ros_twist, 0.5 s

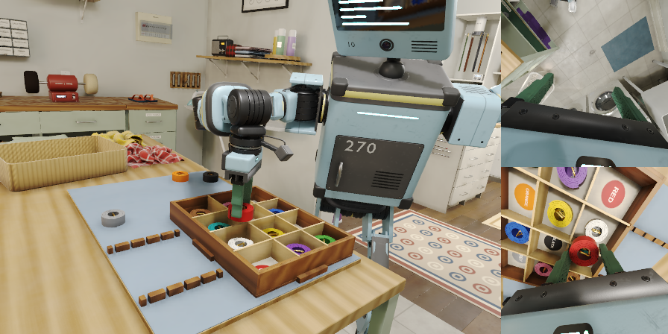R 545 -345 991, -1 0 -100, 100 -10 -1, 53. L 418 345 1223, 0 0 -100, 0 100 0, 110. Base. Camera 1200 -236 1278, -95 -14 -29, -17 98 8

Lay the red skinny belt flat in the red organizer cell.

right_twist: {linear: {x: 0.156, y: 0.126, z: -0.021}, angular: {x: 0.00, y: 0.00, z: 0.01}}
right_gripper: {position: 0.044}
left_twist: {linear: {x: 0.000, y: 0.000, z: 0.000}, angular: {x: 0.00, y: 0.00, z: 0.00}}
left_gripper: {position: 0.110}
cmd_vel: {linear: {x: 0.000, y: 0.000}, angular: {z: 0.000}}
